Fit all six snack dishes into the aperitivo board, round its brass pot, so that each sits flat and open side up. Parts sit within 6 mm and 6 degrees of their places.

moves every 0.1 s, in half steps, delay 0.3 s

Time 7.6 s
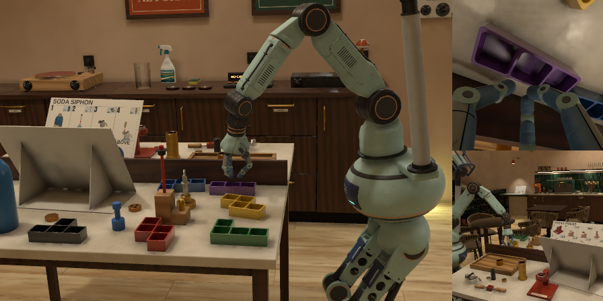C517 R503652690489598519402486513011t500474646i507503646m493504646e569528694

hold
hold
hold
R500502500
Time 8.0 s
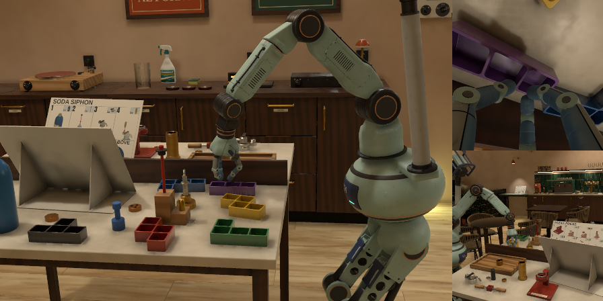C517 R496652687489598519402486511011t500474646i507503646m493504646e564533692

R500508500
R503512501
R503512501
R500510500
R500510500
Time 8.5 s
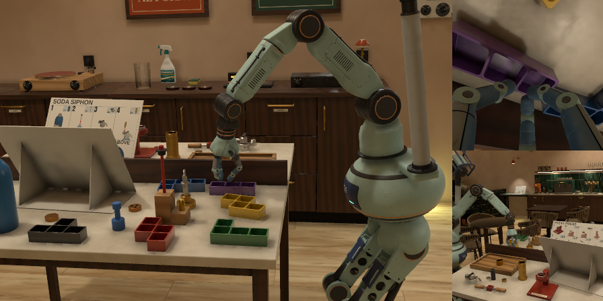C517 R496653687488598519402486511011t500474646i507503646m493504646e564533692

R500512500
R500512500
R500512500
R500510500
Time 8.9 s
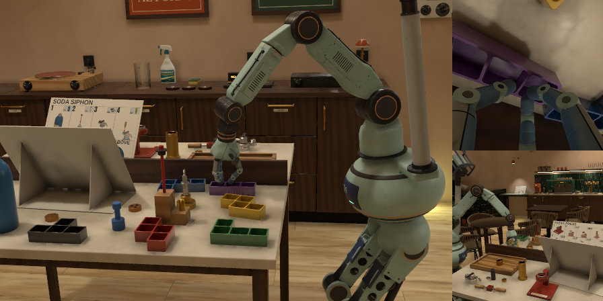C517 R496656687488598519402486511011t500474646i507503646m493504646e563534692

R500508500
hold
hold
Rt500502501i499500501m501500501
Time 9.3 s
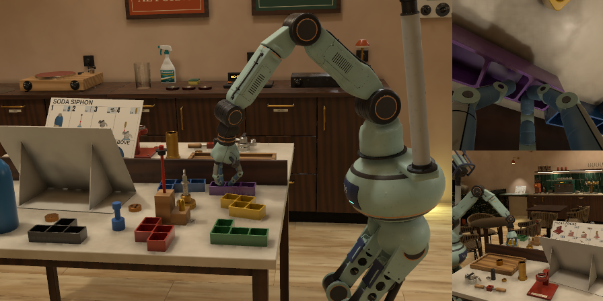C517 R496658687488598519402486511011t500474646i507503646m493504646e562535691

Rt500504500i497499500m503498500
Rt500505500
Rt500506500
Rt500505500
Rt500505500
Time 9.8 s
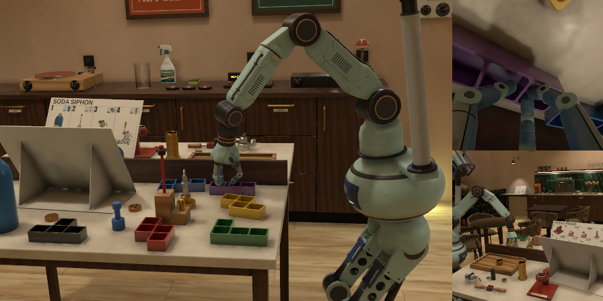C517 R496659687488598519402486511010t500476647i507504647m493504647e561535691

Rt500505500
Rt500506497i491496495m510496495
Rt500514492i480489486m521490486
Rt500521487i471484475m529484475
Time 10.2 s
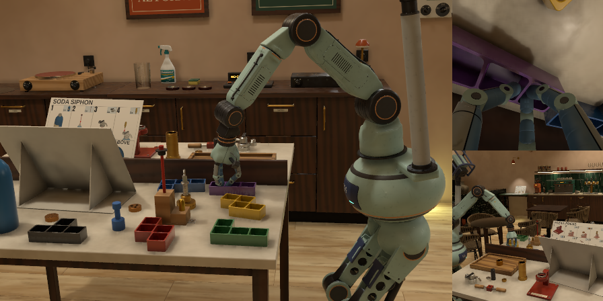C517 R496659687488598519402486511006t500481647i507503647m493502647e561535691

R500500500t500521487i470485474m529485474
R500500500
Rt500520488
R500500500
hold
R500500500
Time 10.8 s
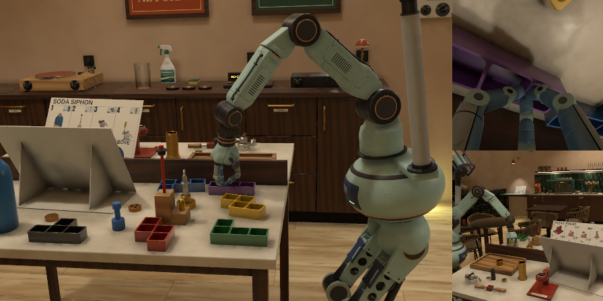C517 R496659687488598519402486511000t500486645i505500646m495500646e561535691

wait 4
R500476500497504499500
R500448500494510501500
R501418502490516502500
R504398509487524501500m529486475
R509388525486540502500
R517394538486554502500
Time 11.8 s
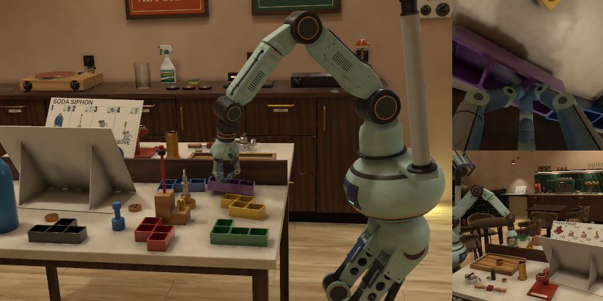C517 R496654687489598517402486515000t500486645i505500646m496500646e564533692

R524410553486562502500
R528428562487568501500
R528444566489570500500
R528454566490568502500
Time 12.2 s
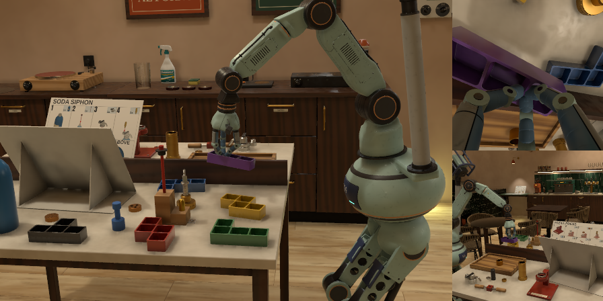C517 R498631692490599510411486543000t500486645i505500646m496500646e576522698

R531462569491570500500
R531470569491568500500
R530474572491568500500t500520489
R532478571493570499500
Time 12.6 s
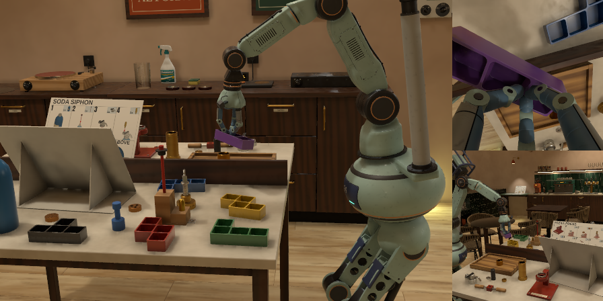C517 R504618706492599506445491583000t500486645i505500646m496500646e586516704

R532480571492570497500
R531484574492568497500
R531488574494568496500t500520488
R532490571494568496500
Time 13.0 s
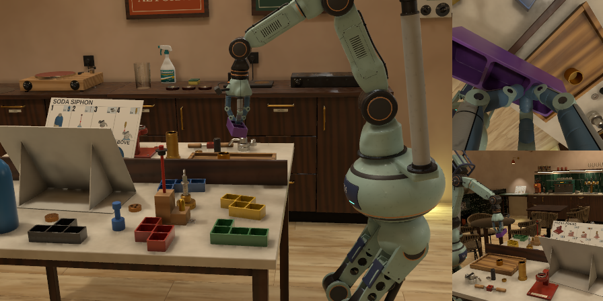C517 R512613721494600503495497600000t500486645i505500646m496500646e593513708

R532492571494568496500
R532498571494568496500
R531504569494568496500
R531512569495570494500
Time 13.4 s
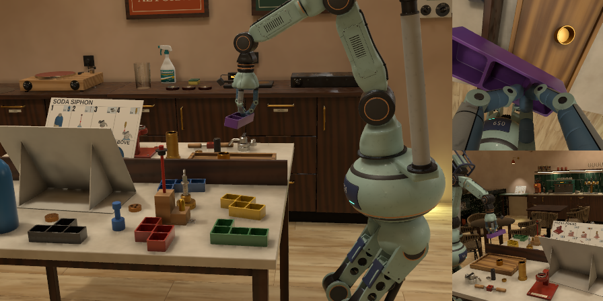C517 R519610737497600499546502589000t500486645i505500646m496500646e595512712

R530522566494568492500
R527536565492568493500
R525558561492568493500
R523580551492562493500
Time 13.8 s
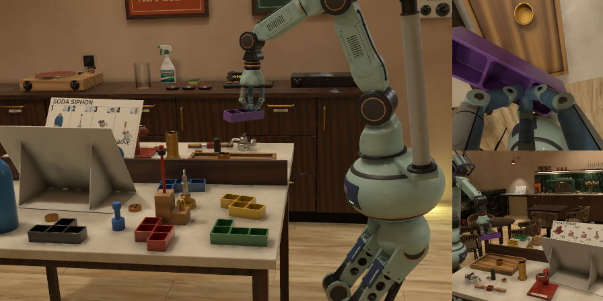C517 R526611752499600496585503553000t500486645i505500646m496500646e595513716

R514594531490548493500
R506596513491530495500
R502586504494518496500
R501564502495512498500
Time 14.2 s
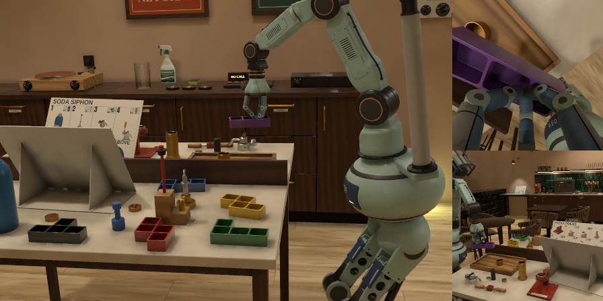C517 R531623765501599489600499505000t500486645i505500646m496500646e588517725

R500534500497508499500i470485474
R502510499
hold
R500498500
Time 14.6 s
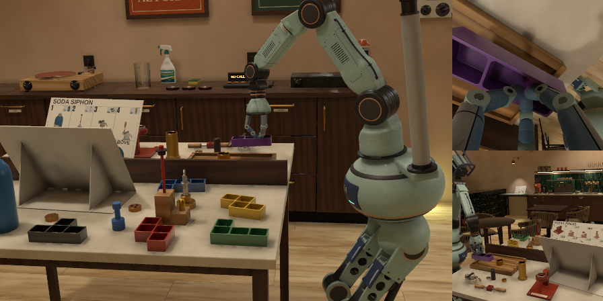C517 R532642766503598482599495488000t500486645i505500646m496500646e580524734

hold
R498500496502500504500
R498502490502500505500
R497502488502500505500
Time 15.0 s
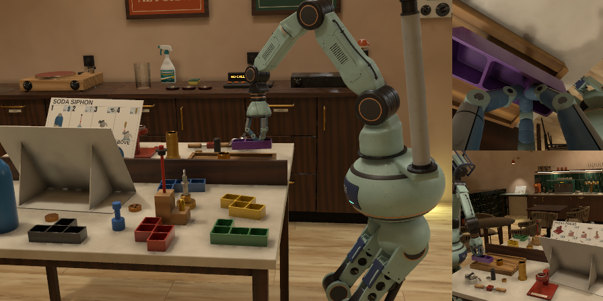C517 R532643766503598482599495486000t500486645i505500646m496500646e579525734

R498504490504500505500
R499504492
R500506496501502502500
R500510500
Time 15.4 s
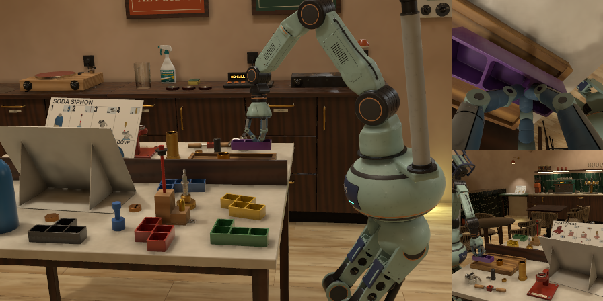C517 R532644765499599484599498486000t500486645i505500646m496500646e580524733

R500510500
R500510500
R500510500
R500510500
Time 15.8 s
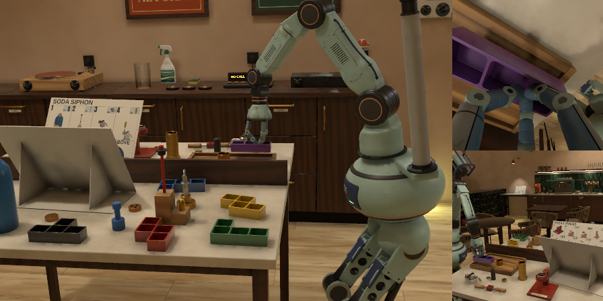C517 R531646764498599485599499485000t500486645i505500646m496500646e579524733

R500510500
R500510500
R500510500
R500510500
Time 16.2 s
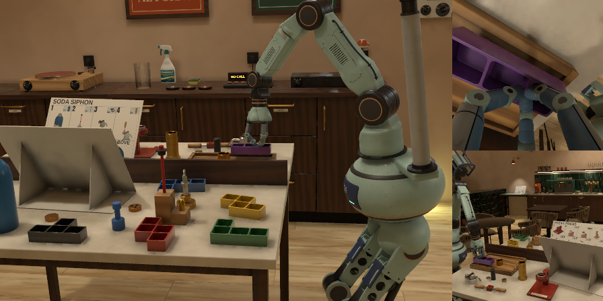C517 R531649764498599485599499485000t500486645i505500646m496500646e578525733

R500510500
R500510500
R500510500
R502510499i470485473
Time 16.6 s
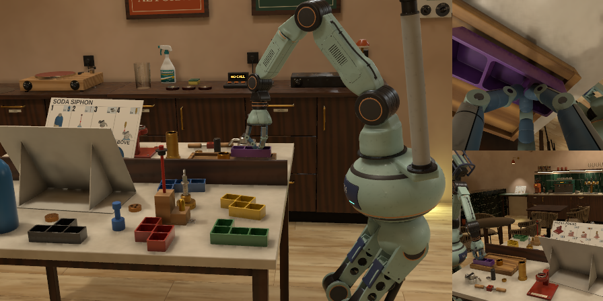C517 R531651764498599485599499485000t500486645i505500646m496500646e577526734

R503506503
R507502506t500519489
R506502504
R503504501
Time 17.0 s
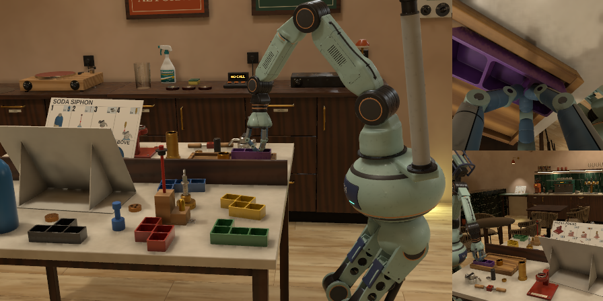C517 R532654764498599485599499485000t500486645i505500646m496500646e576527735

hold
hold
Rt500502497i485495490m513495491
Rt500491498i501508499m499503499
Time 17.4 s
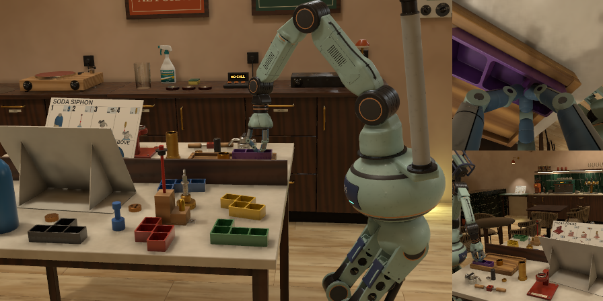C517 R532654765498599485599499485000t500486645i505500646m496500646e576528736

Rt500492497i502511500m499503500
Rt500492497i501513500
Rt500494501i500511500
R500504500t500498503i499504500
R500502500i499494501m501501500
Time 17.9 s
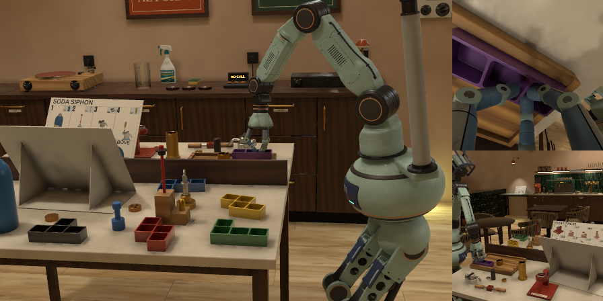C517 R532654765498599485599500485008t500479643i507506645m494502646e576527736

Rt500502501i499486500
Ri499486500
R500502500t500501500i499486499
Ri497485497
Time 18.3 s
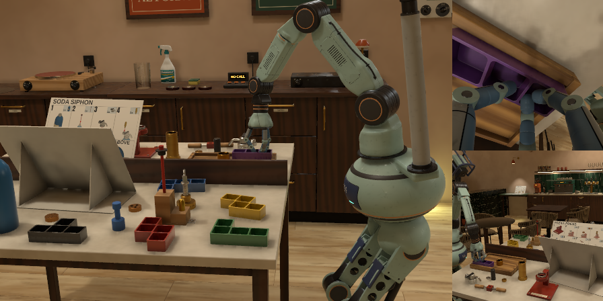C517 R532654765498599485599499485012t500475645i505511646m494503646e576527736

Ri496488495
R497498499500498500500i497493495
R497468499503490501500i500504499
R498434496504480505500t500502500i501514501
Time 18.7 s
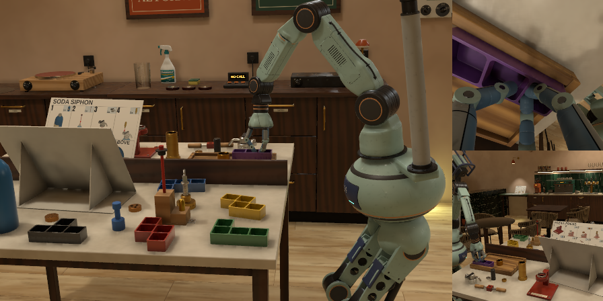C517 R533654765498599485599499485008t500476645i507498647m494502646e576527736

R490412478509468511500t500501500i501514501m500499500
R477406458514456516500t500499501i500507501
R458420431519446522500t500497501i498500500
R443440409522442525500t500497501
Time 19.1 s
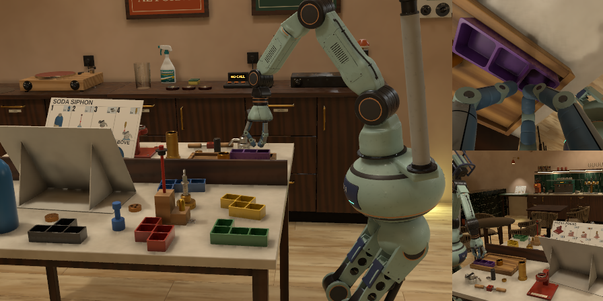C517 R532645764497599487600502496009t500477645i507501645m494505646e580524732

R439462398523444527500
R435476395522446529500
R435488395521446532500t500499500
R438496396519448531500
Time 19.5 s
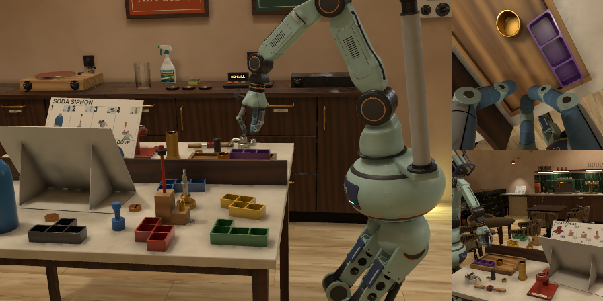C517 R522629748483599499591516537011t500475646i507504646m493503646e591515718

R441498393518450529500
R443500390514450526500
R449500387513450523500
R453500383514450520500
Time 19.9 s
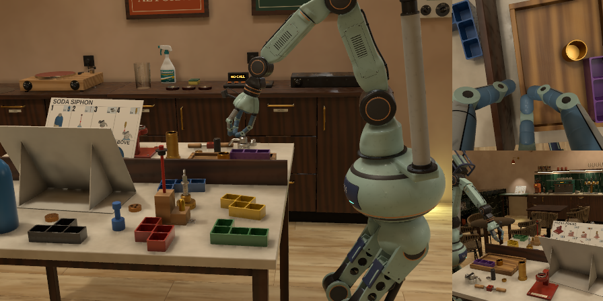C517 R507626725461592503564525573012t500474646i507504646m493503646e596512710

R461500379516450515500
R467498379514450511500
R474498371514450507500
R482498368514452502500
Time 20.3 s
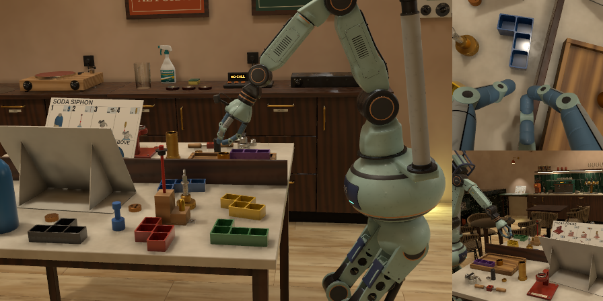C517 R496626700447585495528523593012t500473646i507504646m493503646e593513705

R490500371515454500500
R495500368515452495500
R501500372514454492500
R506500372515454489500
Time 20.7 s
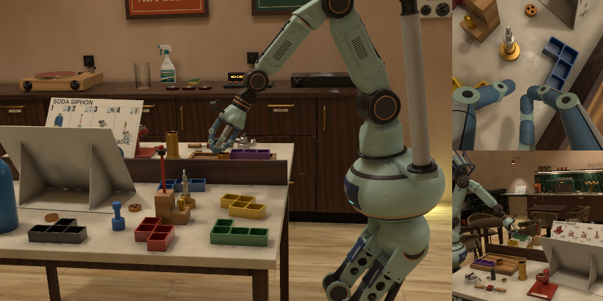C517 R492626673447584485491512599012t500473646i507504646m493503646e588515699

R511502374518456485500
R515502373519456485500
R515504373520456486500
R516508374523456487500
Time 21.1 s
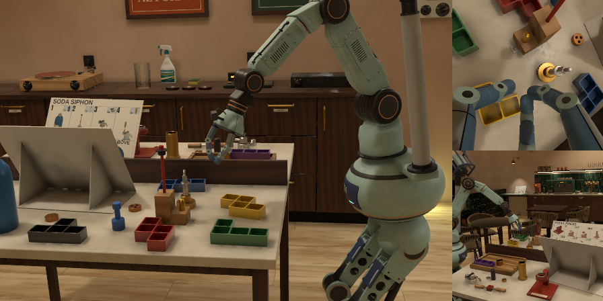C517 R493625645459589480458501591012t500473646i507504646m493503646e583519691

R516514376523454487500
R516522376524452489500
R514536382526450490500
R514554390525450491500
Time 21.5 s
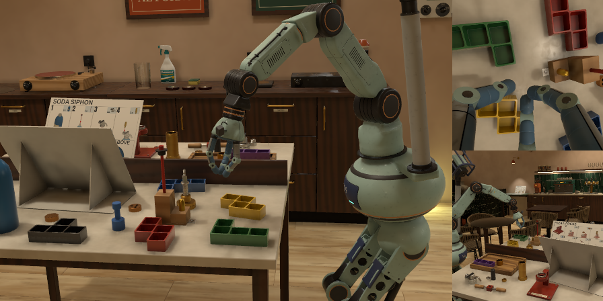C517 R496626618475596486430492571012t500473646i507504646m493503646e575528677

R510574416522454495500
R506586449516460497500
R503582477509470500500
R500566496505480502500
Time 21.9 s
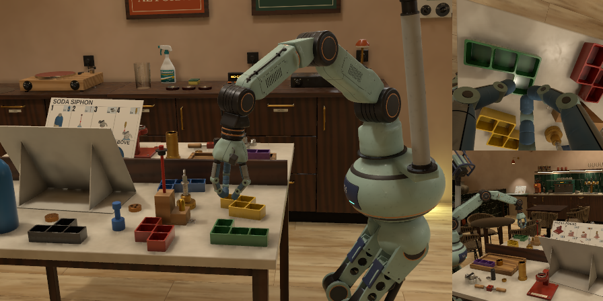C517 R500636594486599498408488538012t500473646i507504646m493503646e568547657

R500538500503490501500
hold
hold
hold
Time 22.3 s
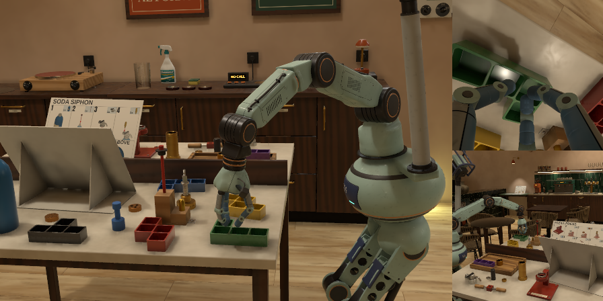C517 R501652589486599503403486518012t500473646i507504646m493503646e565562648

R499500503
R498502505
R497504508
R498506510
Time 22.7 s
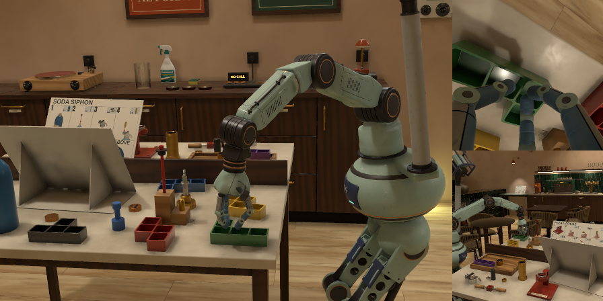C517 R500653589486599503403486518012t500473646i507504646m493503646e565562648

R498506510
R498506510
R497506508
R497506508
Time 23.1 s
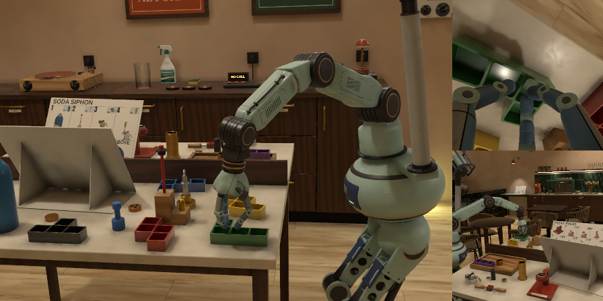C517 R500654591486599503403486518012t500473646i507504646m493503646e564562648

R498508505
R501510502
R500512500
R500512500
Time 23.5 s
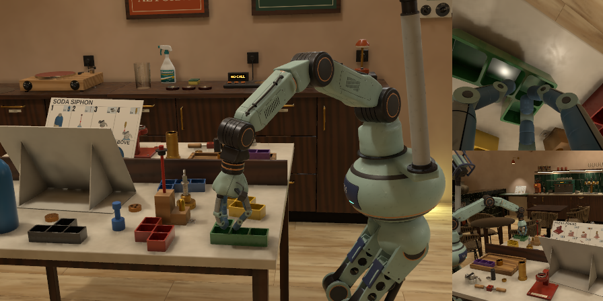C517 R499655593486599503403486518012t500473646i507504646m493503646e564561649

R500512500
R500510500
R500508500
hold
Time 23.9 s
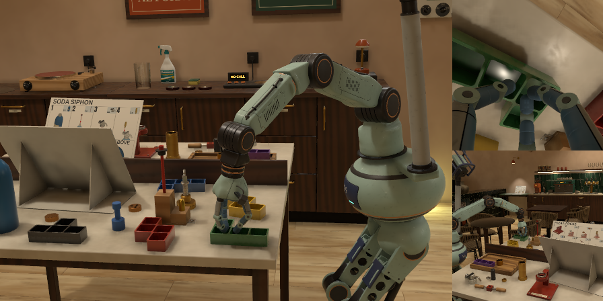C517 R499657593486599503403486518012t500473646i507504646m493503646e564562649

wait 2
Rt500505500i497498500m504499500
R500502500
Rt500505500
R499502498t500505500
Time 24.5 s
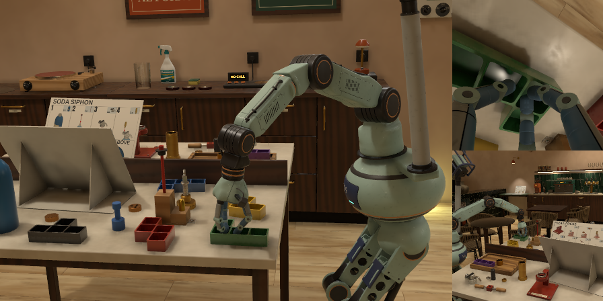C517 R499659593486599503403486518012t500473646i507504646m493503646e563563649

R499502498t500505500m503500499
Rt500505500
Rt500503498i493497496m507498496
Rt500509495i484491490m516492490
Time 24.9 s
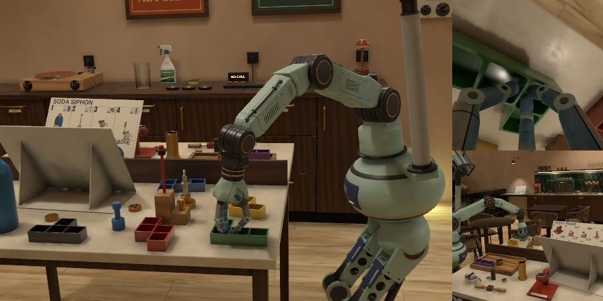C517 R499659593486599503403486518007t500479646i507503648m494502648e563563649

Rt500516490i475486480m526487480
Rt500521488i470484474m531485473
hold
hold
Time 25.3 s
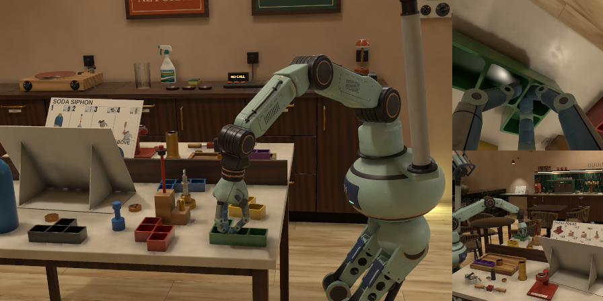C517 R499659593486599503403486518003t500483645i506502647m494501647e563564649

Rm530486474
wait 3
R500472500499504498500
R500444500497510497500
R502418504495516498500
R500400511495520498500
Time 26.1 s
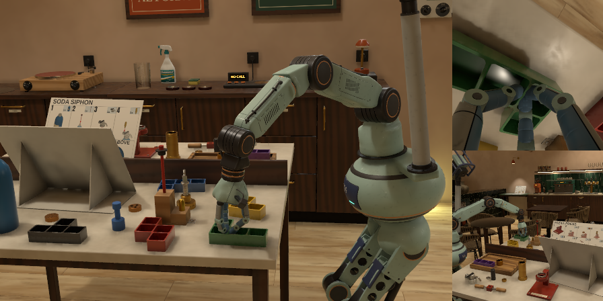C517 R499660593486599503403486518000t500485644i505500646m495499646e563564649

R497390528491528500500
R494392551485538500500
R493406576482544504500
R491426596478546505500
